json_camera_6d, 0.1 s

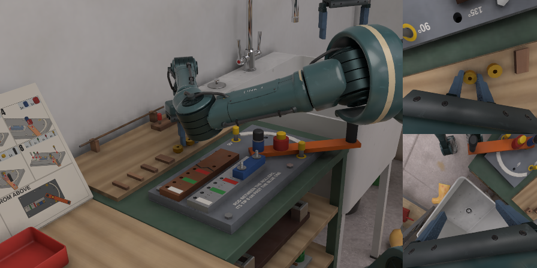R 389 -282 1306, 5 90 42, -97 15 -21, 110. L -34 16 1334, 5 90 43, -92 21 -33, 27. Base. Camera 581, -5 -90 -42
{"right": {"position": [0.389, -0.282, 1.306], "rotation": [0.258, 0.399, -0.880, -0.965, 0.150, -0.215], "gripper": 0.110}, "left": {"position": [-0.034, 0.016, 1.334], "rotation": [0.393, 0.377, -0.839, -0.918, 0.214, -0.334], "gripper": 0.027}, "base": [0.000, 0.000, 0.000]}

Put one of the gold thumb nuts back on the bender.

{"right": {"position": [0.390, -0.282, 1.306], "rotation": [0.258, 0.399, -0.880, -0.965, 0.150, -0.215], "gripper": 0.110}, "left": {"position": [-0.032, -0.002, 1.321], "rotation": [0.494, 0.352, -0.795, -0.868, 0.255, -0.427], "gripper": 0.000}, "base": [0.000, 0.000, 0.000]}
